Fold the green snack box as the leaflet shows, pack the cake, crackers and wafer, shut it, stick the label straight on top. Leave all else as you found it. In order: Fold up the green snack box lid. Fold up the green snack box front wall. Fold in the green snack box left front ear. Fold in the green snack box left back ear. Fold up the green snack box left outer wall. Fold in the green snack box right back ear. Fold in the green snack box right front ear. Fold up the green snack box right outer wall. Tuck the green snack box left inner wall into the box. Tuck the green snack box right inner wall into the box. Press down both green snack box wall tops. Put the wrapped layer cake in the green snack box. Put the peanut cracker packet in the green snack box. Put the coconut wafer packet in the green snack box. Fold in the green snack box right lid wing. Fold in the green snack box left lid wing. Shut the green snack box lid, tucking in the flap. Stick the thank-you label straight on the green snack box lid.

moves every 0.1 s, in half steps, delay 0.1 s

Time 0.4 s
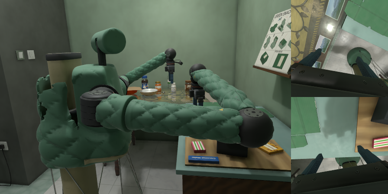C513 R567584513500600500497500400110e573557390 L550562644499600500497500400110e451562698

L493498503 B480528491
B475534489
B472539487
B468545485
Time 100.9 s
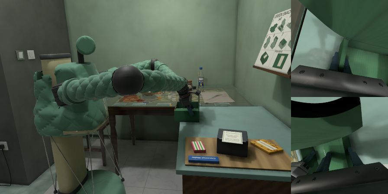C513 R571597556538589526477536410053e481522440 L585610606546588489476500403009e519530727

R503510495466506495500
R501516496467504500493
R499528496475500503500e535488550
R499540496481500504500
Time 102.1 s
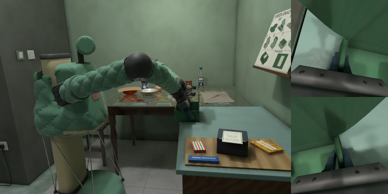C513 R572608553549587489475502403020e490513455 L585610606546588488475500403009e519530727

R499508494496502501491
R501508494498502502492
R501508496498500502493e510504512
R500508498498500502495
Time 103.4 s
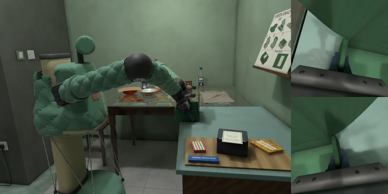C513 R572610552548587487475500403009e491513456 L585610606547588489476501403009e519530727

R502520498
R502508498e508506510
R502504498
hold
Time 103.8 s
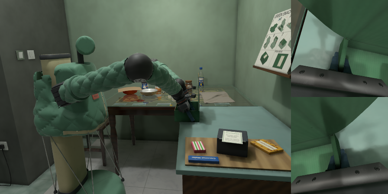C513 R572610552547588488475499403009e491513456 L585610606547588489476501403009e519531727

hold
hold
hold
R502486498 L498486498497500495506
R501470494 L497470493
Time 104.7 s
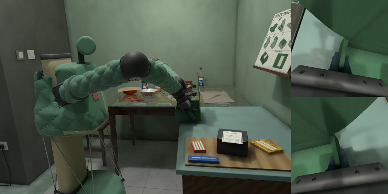C513 R572606544548587487476499403009e486511451 L585606599549586489477500403009e521529724

R496498438500500500500e473510464 L491498435e537500440
R496496438e473512464 L490496437498500500500e535502438
R497496436500500500500e471514463 L491496435500498500500e533502435
R496496440e472514468 L490496439e533506439
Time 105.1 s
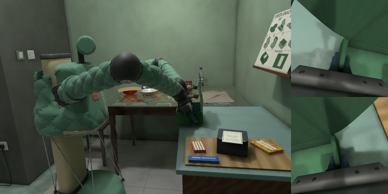C513 R571606530549586488477499403009e478511441 L584606585549587489478500402009e528527712

R497498463e487512483 L494496460e520506459
R498496489
L496496499
hold
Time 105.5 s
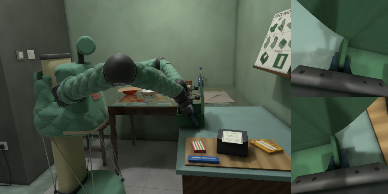C513 R571607524549587488478500403009e473512436 L583606578549587490479501402009e532527704

hold
B502500500
B507499500
B512498500
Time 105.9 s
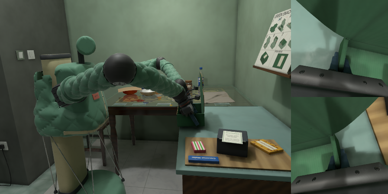C513 R571606523549586488478499403009e473512436 L583606578549587490479501402009e532527704

B516497501
B521496501
B524495500
B527495500
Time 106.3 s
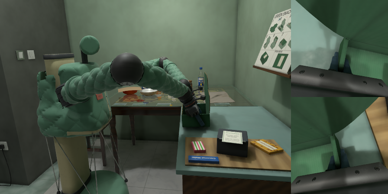C513 R579606520549587488478499403009e480512433 L591607575549587490479501402009e539527701

B529494500
B529494500
R498496502 B530494501
B529494500
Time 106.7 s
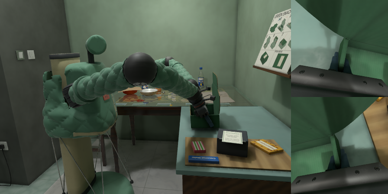C513 R591607515549587488478500403009e492512428 L603607570549587490479501402009e550527696

B528495500
B525496500
B521496500
B517496500
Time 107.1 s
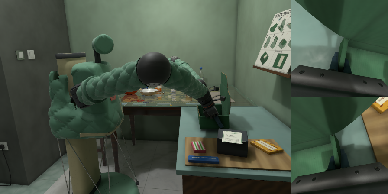C513 R602607511549587488478500403009e503512423 L614607565549587490479501402009e561527691

B514497500
B509498500
hold
hold
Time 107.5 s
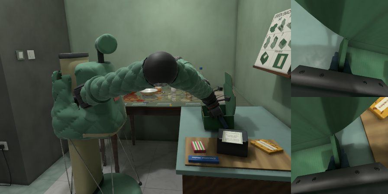C513 R607607508549587488478500403009e508512421 L619607563549587490479501402009e567527689

hold
hold
hold
R500506500500502500490 L498506498498500500490
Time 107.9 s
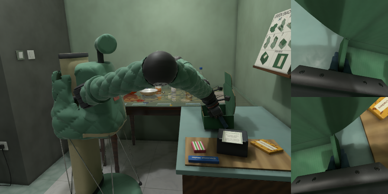C513 R606606509549586488478499403009e509512421 L618606563549587490479501402009e567527689

R500512502 L496510499
R498514502 L498512500
R498512502500502500521 L496510499500502500522
L496508499
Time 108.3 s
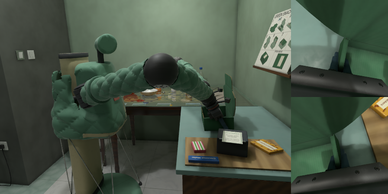C513 R606609509548587489478500403009e509514420 L618609563548587490479500402009e567528689

hold
hold
L500500500
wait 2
R500456500e497484504 L496458501e498484498
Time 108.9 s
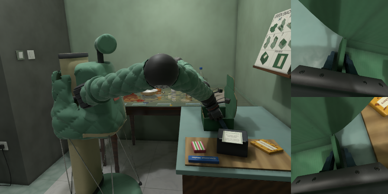C513 R606610509548587488477499403030e510514421 L618610563549587489478500402031e567529689

R498412500e485462501 L491416502e491464504
R491392494e475458495 L486394509e485458511
R485402483502502500508e471466490 L486404520500498502500e482464517
R482428470505514503500 L490428539503500515500
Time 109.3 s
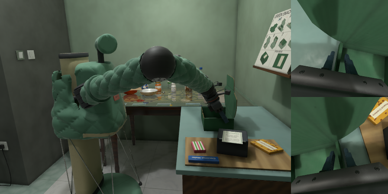C513 R606596508549586488477499403030e505507420 L617596564549587489478500402031e565522691

R479462463509526506516 L492462558507500526500
R473482452511532508500 L497480575508500532500
R468488445511532508509e474506476 L495486583507500536500e478510540
R462492443511532508500e470506476 L493486584507500536500e480508537
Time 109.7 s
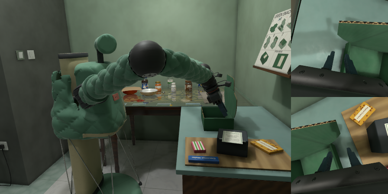C513 R600585498542590485459505409055e495503413 L615585578531595493478500402031e558518703

R461494443511532508508e471510474 L491484586507500534503e481508533
R461496439511534508500e471516474 L493484586507498534500e484512527
R463496441511534508508e471516474 L494486578508498532500e488512520
R460496445510534510500e468516475 L496492548504500521500e498508510
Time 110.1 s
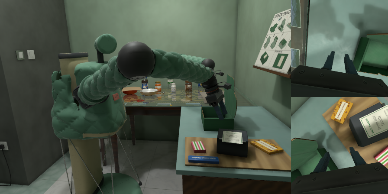C513 R593584487534593484440508421063e488504408 L614583594509600497479499402034e553519710

R457494449511532508503e468514475 L499496516e505504495
R453494452511532508500e464514474 L498498502502500500500e508504489
R448496457511532508500e467514479
R444498464511534508500e464516476
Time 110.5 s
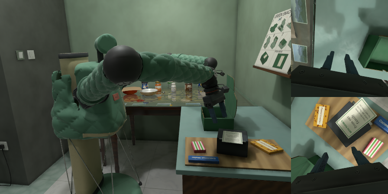C513 R584584476524596484421510439074e478507401 L614582601500600499479499402034e552520712

R439500467511534508500e462516476
R440506472511532508500e464518478
R442514474513532509500e467520481
R447524477512534511500e475526483
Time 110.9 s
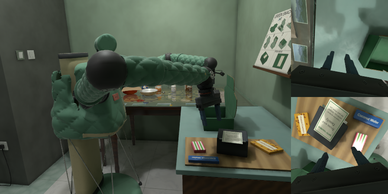C513 R570585467513598488407509465074e465511394 L614582601500600499479499402034e552520712

R455532483511532508500e484528487
R458544483511532508500e484530487
R462548484511532508500
R462552486511534508500 L498496502
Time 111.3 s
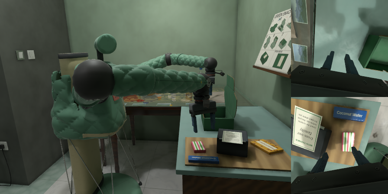C513 R562592464506600494401505486074e460516391 L614582601500600499479499402034e552520712

R464550489511530508500
R477528493507518506500
R492506498
hold
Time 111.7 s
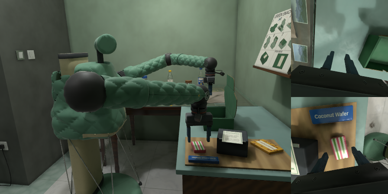C513 R555602461500600501400500508074e455522388 L613582600500600499479499402034e552520712

hold
hold
hold
R500496500
R500496498
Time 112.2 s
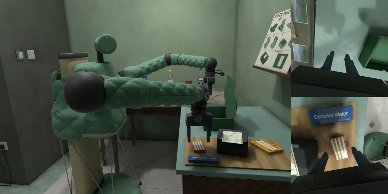C513 R555602461500600501400499508074e455522388 L614582601500600499479499402034e552520712

hold
hold
hold
R496508501
R495518503
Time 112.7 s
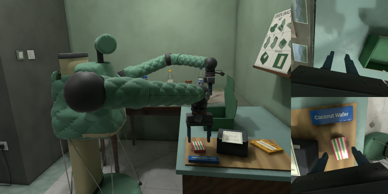C513 R555602460500600501400499508074e455522388 L614582601500600499479499402034e552520712

R497522504498500500500e518502504
R498522502e518502504
R498522502e518504504
R498520502e518508504
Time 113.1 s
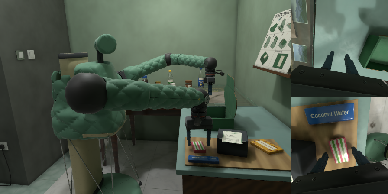C513 R555607461500600500400500507074e456523388 L614582601500600499479499402034e552519712

R500510502e516506503
Re512502502
hold
R498496502500500500496
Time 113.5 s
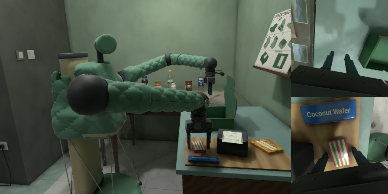C513 R555610461500600500400500508074e456524388 L614582601500600499479499402034e552520712

hold
hold
R498498502500500498496
hold
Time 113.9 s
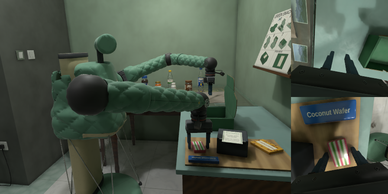C513 R555610461500600500400500507066e456524388 L614582601500600499479499402034e552520712

R500496500500500500496
R500496500
R498498502500500500496
R498498502
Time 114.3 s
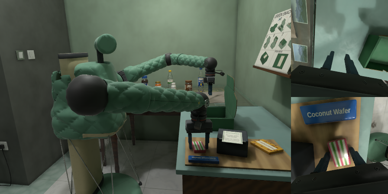C513 R555610461500600500400500507058e456525387 L614582601500600499479499402034e552520712

R498496502500500500496
hold
R500496502500500500496
hold
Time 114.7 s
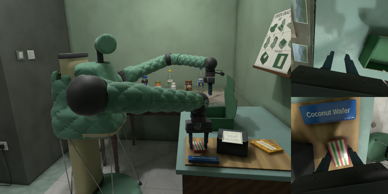C513 R555610461500600500400500507051e456525387 L614582601500600499479499402034e552520712

R498498502498500500496
hold
R498498500500500500500
R500490500
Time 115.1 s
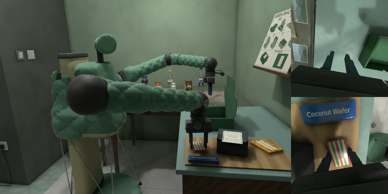C513 R555610461500600500400500507051e456525387 L614582601500600499479499402034e552520712

R507456504500498500500
R516418509500492500500e516466511
R529404516500480500500e533456521
R544408523498468500500e550458526
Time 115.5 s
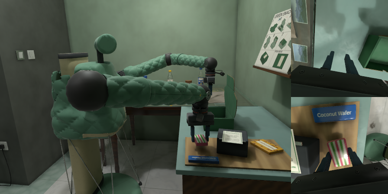C513 R558599462500600500400500503051e456521388 L614582600500600499479499402034e552519712

R558426528498464500500e565464532
R572440535500462500500e580466539
R581464541500464500500e591476545
R588482550500462500500e602484551
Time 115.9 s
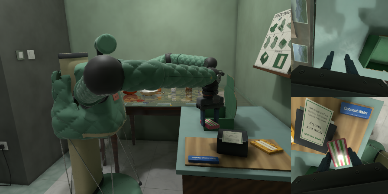C513 R572585468500600500403500475051e467513394 L614582601500600499479499402034e552519712

R573494564500464498500e596490552
R559498579500462498500e593492556
R542500594500462498500e590496557
R528500602500464498500e583498556
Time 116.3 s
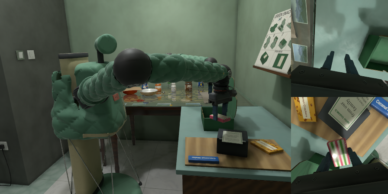C513 R588584483500600500414500449051e486509405 L614582601500600499479499402034e552520712

R524502605500464500500e582500559
R524502605500466500500e581504563
R524502605500466500500e579506565
R524500603500464498500e578508569
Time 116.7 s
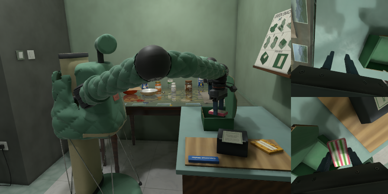C513 R593585507500600499431499428051e503507417 L614582601500600499479499402034e552520712

R524500603502464498500e574508570
R524502603502464500500e573512574
R524502603500464500500e572516578
R522502602500464498500e568518579
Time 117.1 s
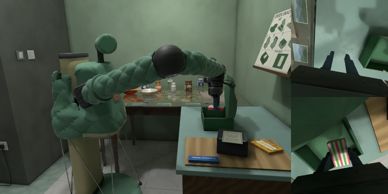C513 R599586530499600500454499411051e517507432 L614582601500600499479499402034e552519712

R522502602500464498500e565518583
R522502594500466498500e559520579
R513498558502480500500e537514550
R502496519502494500500e516512520
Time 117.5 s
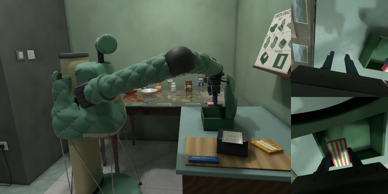C513 R605587552500600500478500402051e531509451 L614582601500600499479499402034e552519712

Re509514506
hold
hold
hold
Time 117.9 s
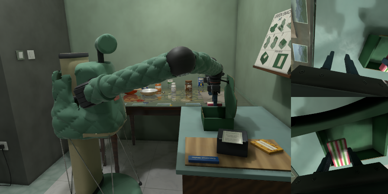C513 R605587552500600500478500402051e531509450 L614582601500600499479499402034e552519712

R498498498
R497498495
hold
hold
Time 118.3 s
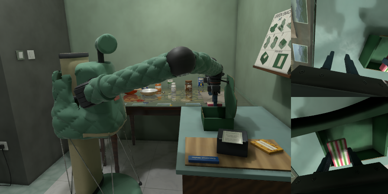C513 R605587552500600500478500402051e531509450 L614582601500600499479499402034e552519712

hold
hold
R498532500
R498566500500498498500
R498578498e520546510
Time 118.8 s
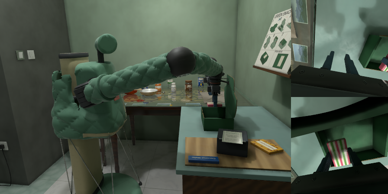C513 R605593552500600500478500402051e533513450 L613582601500600499479499402034e552519712

R498570498
R496556499
R496542499
R496528499
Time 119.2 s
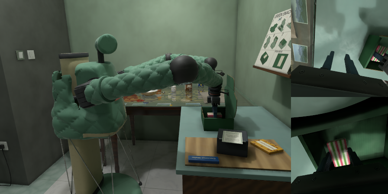C513 R605606551500600500479500402051e534518450 L614582601500600499479499402034e552519712

R498522500500500500512
R498510500
hold
hold
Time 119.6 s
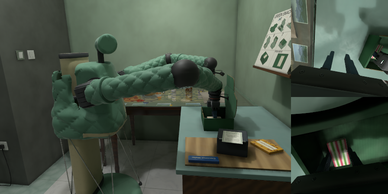C513 R605612552500600500479500402051e535522451 L614582601500600499479499402034e552519712

hold
hold
hold
hold
R498454498e500482508
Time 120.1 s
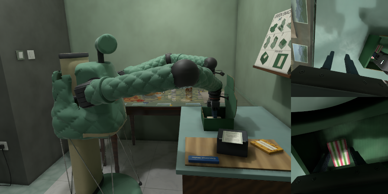C513 R605611552500600500479500402063e535522451 L614582601500600499479499402034e552519712

R498408498e491458504
R495390493
R492400480500502500505
R488424451500512500500
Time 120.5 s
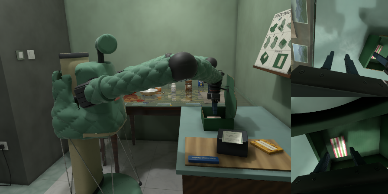C513 R604596551500600500479500402063e532513450 L614582601500600499479499402034e552519712

R481450423500522498510e461480451
R475472403500526498500e452488437
R472486398500526498505e450502433
R474494399500526498500e450510435
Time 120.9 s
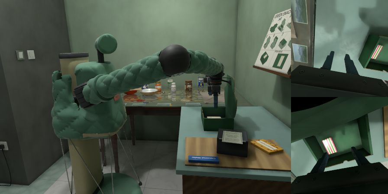C513 R601584536502600500466501406073e522507438 L614582601500600499479499402034e552519712

R475496401500526498505e449510439
R474494399500528500500e445508440
R474492399500526500504e444510442
R474494399500526498500e442514443
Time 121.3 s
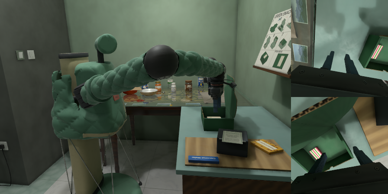C513 R596584514503600500447502415083e508507422 L614582601500600499479499402034e552519712

R474494399500526498505e441514447
R472494398500526498500e441518449
R476494397500526498504e444518454
R494494397500530498500e454516464
